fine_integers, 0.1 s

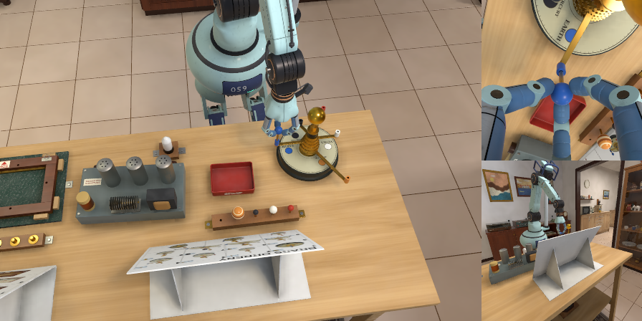R 375 16 160, 1 1 -100, 98 -18 1, 19, tips 0 -17 146, 15 8 146, -15 8 146. Base. Camera 1021 -271 1128, -51 14 -85, 26 96 0
37480,1579,15995,24128,20103,168,1853,0,-1732,14558,1531,829,14574,-1494,826,14606,0,0,0

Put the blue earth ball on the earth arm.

37482,1579,15495,24123,20097,184,385,0,-589,13995,102,-29,13772,14,-51,13738,4,0,0
